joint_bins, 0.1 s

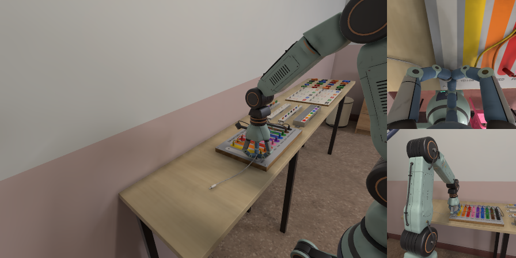R joints 8 2 121 3 45 113, 367 -51 31, 0 0 -100, -55 -84 0, 4, tips 0 -10 131, 7 4 131, -9 6 132. Torso joints 87. Base. Camera 53 584 495, 66 -62 -42, -72 -69 -9

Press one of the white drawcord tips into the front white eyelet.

128 127 128 128 130 128 4 128 122 130 136 133 131 121 132 131 128 128 128 128
